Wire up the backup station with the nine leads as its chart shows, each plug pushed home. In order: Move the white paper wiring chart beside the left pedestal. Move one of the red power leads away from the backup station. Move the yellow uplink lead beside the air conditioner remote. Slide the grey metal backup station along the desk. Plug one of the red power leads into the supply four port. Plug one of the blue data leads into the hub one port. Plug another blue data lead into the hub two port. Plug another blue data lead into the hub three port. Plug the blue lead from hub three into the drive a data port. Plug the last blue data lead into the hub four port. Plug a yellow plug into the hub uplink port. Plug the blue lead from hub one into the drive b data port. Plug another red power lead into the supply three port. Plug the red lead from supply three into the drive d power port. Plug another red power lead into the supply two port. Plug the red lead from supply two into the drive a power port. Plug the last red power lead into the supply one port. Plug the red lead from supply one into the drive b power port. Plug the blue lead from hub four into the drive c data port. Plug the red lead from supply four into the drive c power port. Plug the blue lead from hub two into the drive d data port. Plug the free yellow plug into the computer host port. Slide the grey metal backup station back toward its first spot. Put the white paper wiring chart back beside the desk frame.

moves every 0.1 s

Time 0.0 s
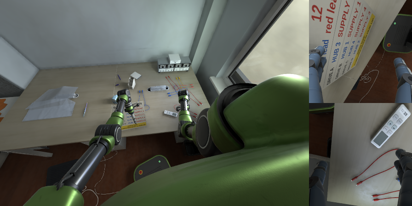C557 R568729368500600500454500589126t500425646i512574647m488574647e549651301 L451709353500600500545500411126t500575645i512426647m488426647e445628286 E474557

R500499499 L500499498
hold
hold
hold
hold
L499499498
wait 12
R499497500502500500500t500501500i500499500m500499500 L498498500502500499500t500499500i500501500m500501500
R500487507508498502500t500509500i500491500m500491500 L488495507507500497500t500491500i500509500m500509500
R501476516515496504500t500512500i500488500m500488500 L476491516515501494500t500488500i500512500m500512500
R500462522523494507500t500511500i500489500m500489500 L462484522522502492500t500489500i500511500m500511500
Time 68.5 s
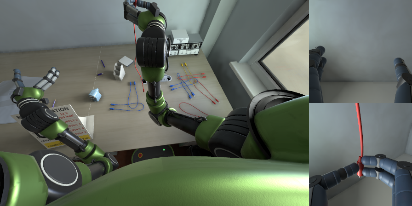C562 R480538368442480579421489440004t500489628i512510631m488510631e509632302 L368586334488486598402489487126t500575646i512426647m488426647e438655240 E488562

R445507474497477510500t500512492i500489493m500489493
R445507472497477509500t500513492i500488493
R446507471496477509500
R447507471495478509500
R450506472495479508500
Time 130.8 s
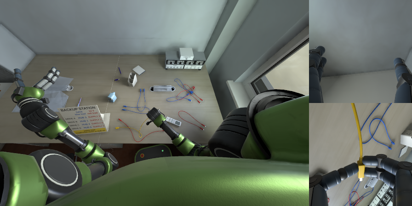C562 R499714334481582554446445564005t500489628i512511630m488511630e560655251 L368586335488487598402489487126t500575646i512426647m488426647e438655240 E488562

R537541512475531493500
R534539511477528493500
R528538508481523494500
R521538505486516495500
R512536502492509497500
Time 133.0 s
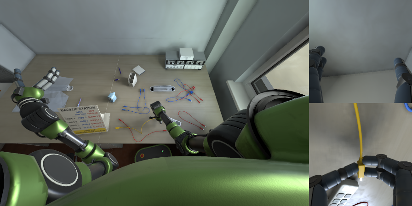C562 R512741338507596527473476593005t500489628i512511630m488511630e546655269 L368586334488486598402489487126t500575646i512426647m488426647e438655240 E488562

R502512500
R502512500
R502508500
hold
R501501499
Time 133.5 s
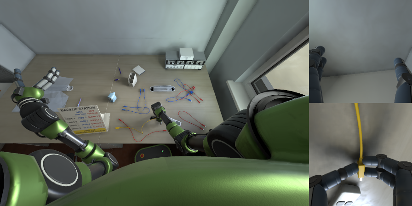C562 R513745338506596527474476593005t500489628i512511630m488511630e545654271 L368586334488487598402489487126t500575646i512426647m488426647e438655240 E488562

hold
hold
Ri500494497 L510502511502504495500t500496500i500504500m500504500
Rt500502498i500498498m500498498 L521504524503509490500t500495500i500505500m500505500
R500498499t500495501i500504500m500504500 L532507538504514485500i500505500m500505500
R500497500501500500500t500490501i500508500m500509500 L538509545504517481500t500496500i500504500m500504500
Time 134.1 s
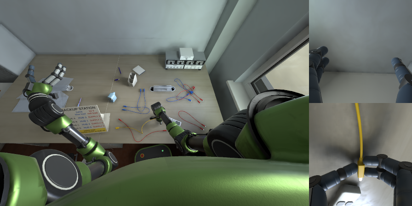C562 R513745338506596527474476593010t500486629i512513630m488513630e545654271 L376588344498483599400502498121t500570646i512432647m488432647e438655242 E488562

R500492499t500490501i500509500m500509500 L543510551504518478500t500496500i500504500m500504500
R501486500m500506501 L547511553503518477500t500496500i500504500m500504500
R501474501t500497500i500503500 L549513554501517476500t500496500i500504500m500504500
R503464505502500500500 L551514554500516476500t500496500i500504500m500504500
R507458514505501501500 L551515554499515476500i500504500m500504500
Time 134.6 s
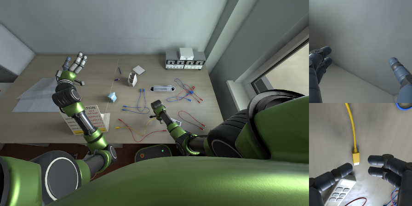C562 R513735339506596529474474593026t500478629i512521630m488520631e547655268 L397594369516477596411538524108t500563646i512438647m488438647e436654250 E488562

R513455525508503503500 L551515554498514477500t500497500i500504500m500504500
R519454537512504504500 L551515554496513477500t500497500i500504500m500504500
R526455545515505504500 L552516555495511478500t500497500i500504500m500504500
R531455550517506504500 L552517554494510478500t500497500i500504500m500504500
R534454551518506504500 L552517553493508479500t500497500i500504500m500504500
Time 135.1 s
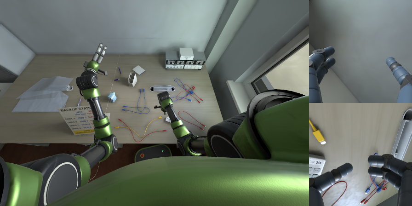C562 R523714358503588547483454587026t500478629i512521630m488520631e549655266 L420602394524475594435567535098t500559646i512444647m488444647e436650263 E488562

R537454549518505503500 L553517552493507480500t500497500i500504500m500504500
R539453547518504502500 L553517552492506480500t500497500i500504500m500504500
R541453545518503501500 L553517551491504481500t500497500i500504500m500504500
R542453545517502501500 L554516551490503482500t500497500i500504500m500504500
R543454544517501500500 L555516550490502482500t500497500i500504500m500504500
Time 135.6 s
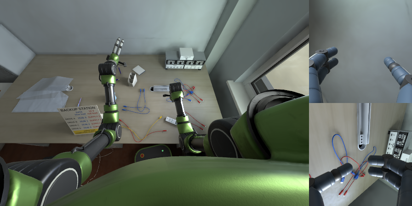C562 R540693381502573569489432572026t500478629i512521630m488520631e550655270 L443610418524479595461587529088t500555646i512449647m488450647e441643280 E488562

R544454543517501500500 L555516550489501482500t500497500i500504500m500504500
R545455543516500499500 L556515549488499483500t500497500i500504500m500504500
R546456543516498498500 L556513548487498483500t500497500i500504500m500505500
R546457545515497498500 L555512545487497483500t500497500i500504500m500505500
R546459545515496498500 L553510541487496484500t500497500i500505500m500505500
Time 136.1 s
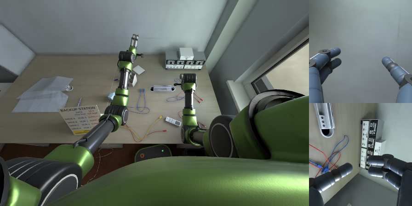C562 R561673402501554584486417554026t500478629i512521630m488520631e553653280 L468617441517490598487598512078t500550646i512455647m488456647e451629299 E488562

R546460547514495497500 L547507533488495486500t500496500i500505500m500505500
R545461548514493497500 L538504525489494489500i500505500m500505500
R544461550513492497500 L523501514493496493500t500496500i500505500m500505500
R543462551513492498500 Lt500496500i500505500m500505500
R542463552512492499500 L501499500t500496500i500505500m500505500
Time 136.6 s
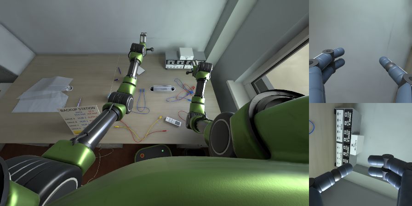C562 R580656425492536593479408533026t500478629i512521630m488520631e561646296 L480619450511499599500600501066t500545646i512462647m488463647e458614309 E488562

R542463552512491499500 Lt500496500i500505500m500505500
R541462553512491500500 Lt500496500i500505500m500505500
R541461552512491502500 Lt500496500i500505500m500505500
R541459551512492504500 Lt500495500i500505500m500505500
R540456548512494505500 Lt500495500i500505500m500506500
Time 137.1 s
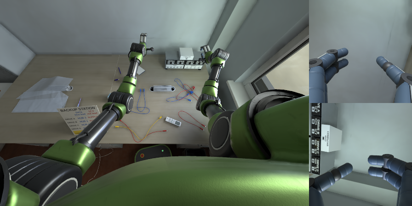C562 R597640448479519596477404514026t500478629i512521630m488520631e575630317 L481619450511500599500600500054t500540646i512468647m488469647e459614310 E488562

R537454544511496506500 Lt500495500i500506500m500506500
R533454538510497507500 Lt500495500i500506500m500506500
R529457529509499508500 Lt500494500i500506500m500506500
R523463521507500508500 Lt500494500i500506500m500506500
R514476511504501505500 Lt500494500i500506500m500506500
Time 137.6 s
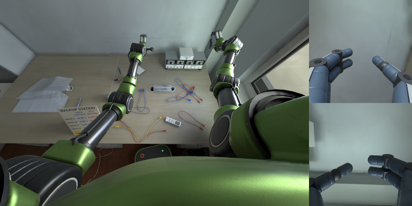C562 R613621465474502596488401498026t500478629i512521630m488520631e588606332 L480619450511500599500600500037t500532646i512477647m488478647e458614309 E488562

Lt500494500i500506500m500506500
Lt500494500i500506500m500506500
Lt500494500i500506500m500506500
Lt500493500i500506500m500506500
Lt500493500i500506500m500506500
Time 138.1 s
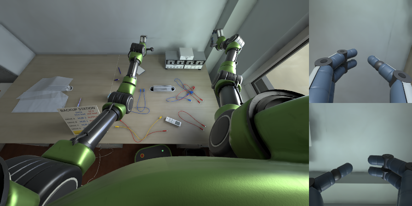C562 R614618466474500597490401497026t500478629i512521630m488520631e589602333 L480619450511500599500600500018t500521646i512486647m488487647e458614309 E488562

Lt500493500i500506500m500506500
R498497497 Lt500493500i500506500m500506500
R497497496 L498498497t500493499i500506499m500506499
Lt500493499i500506499
Lt500494500m500503500
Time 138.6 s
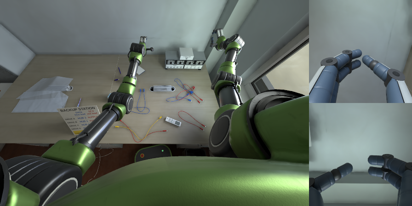C562 R614618466475500597490401497026t500478629i512521630m488520631e589603333 L480619450511500599500600500001t500512645i512494647m488494647e458614309 E488562

Lt500495500i500502500
Lt500495500m500501500
Lt500496498i500503499m500503498
Rt500500501i500500501m500501500 Lt500489494i500509496m500509495
Rt500493508i500506507m500508507 Lt500483490i500514493m500514493
